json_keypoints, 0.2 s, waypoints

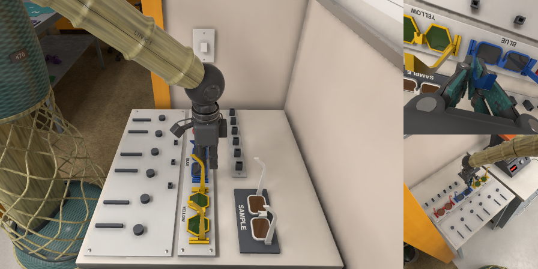R 831 -69 76, 4 1 -100, -32 95 -1, 4. Base. Camera 990 -554 592, -26 72 -64, 94 34 0
{"arm": {"points": [825.7, -69.6, 195.7, 834.7, -80.1, 75.9, 827.0, -57.6, 75.7]}, "base": [0.0, 0.0, 0.000]}

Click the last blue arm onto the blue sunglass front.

{"arm": {"points": [825.8, -70.0, 191.4, 834.3, -78.6, 71.6, 827.9, -59.7, 71.4]}}
